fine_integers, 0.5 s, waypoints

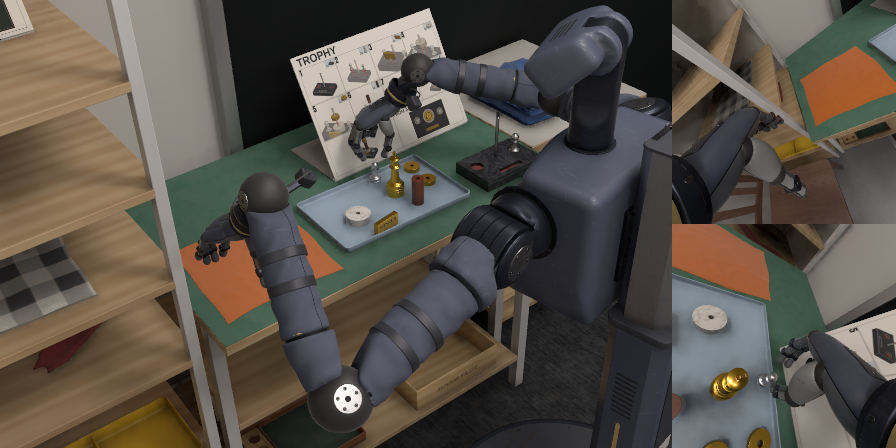R 650 -124 858, 0 0 -100, 69 73 0, 32, tips 15 23 124, 24 70 125, 6 70 125, -10 40 66, -21 39 59. L 407 454 1009, 0 0 -100, -100 0 0, 96, tips 15 12 123, 21 -106 124, 4 -106 125, -13 -107 122, -28 -104 102. Base. Camera -546 1112 1918, 59 -55 -59, -71 -70 -6
65046,-12361,85840,11581,29169,-35,3234,1525,2298,12433,2351,7027,12521,636,7036,12517,-986,4032,6588,-2136,3904,5932,40719,45358,100922,-22212,22211,5,9600,1502,1197,12309,2111,-10565,12424,400,-10618,12530,-1256,-10691,12154,-2816,-10436,10223,0,0,0

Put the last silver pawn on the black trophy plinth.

65104,-12407,82695,11585,29168,-39,3230,1539,2270,12453,2343,6963,12543,588,7024,12521,-990,4033,6567,-2091,3911,5911,40718,45353,100924,-22212,22212,4,9600,1502,1197,12309,2111,-10565,12424,401,-10619,12530,-1256,-10691,12154,-2816,-10436,10223,16,8,-2
